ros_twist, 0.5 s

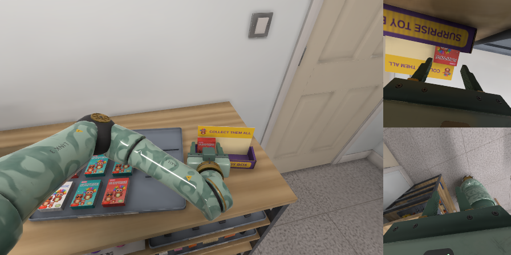R 462 -340 97, 1 0 -100, -89 -45 0, 39. L 535 137 84, 90 35 -28, -36 93 2, 68. Base. Head 22 41. Camera 154 31 506, 70 28 -66, 37 -93 0

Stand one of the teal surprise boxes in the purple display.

right_twist: {linear: {x: 0.000, y: 0.000, z: 0.000}, angular: {x: 0.00, y: 0.00, z: 0.00}}
right_gripper: {position: 0.039}
left_twist: {linear: {x: -0.101, y: 0.167, z: 0.018}, angular: {x: -0.06, y: 1.08, z: -0.28}}
left_gripper: {position: 0.075}
cmd_vel: {linear: {x: 0.000, y: 0.000}, angular: {z: 0.000}}
head: {pan: 0.00, tilt: 0.00}
